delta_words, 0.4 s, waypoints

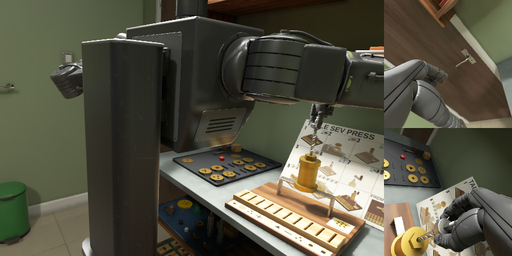R 401 161 786, -2 100 0, 18 1 98, 21, tips 13 21 105, 19 54 106, 5 54 105, -9 36 47, -18 35 43. L -184 64 1204, 16 94 30, -44 34 -83, 81, tips 13 10 103, 18 -89 104, 3 -90 105, -11 -90 102, -24 -88 86. Base. Camera 1304, 1 24 97, 100 -6 0

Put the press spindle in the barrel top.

R down 9 tipaway 0 close 15t502519495i499490497m500492497r500500500l500500500 L right 0 B500500500
